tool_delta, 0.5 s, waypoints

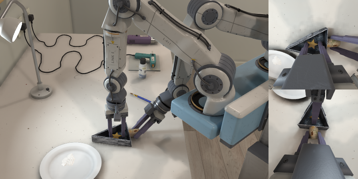R 16 804 870, -63 77 -13, -21 0 98, 30. L -57 801 855, 0 100 0, 98 0 19, 37. Camera 824, 1 57 82, 100 -1 0

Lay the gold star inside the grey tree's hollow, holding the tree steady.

R500500500500500500490 L500500506500500500515
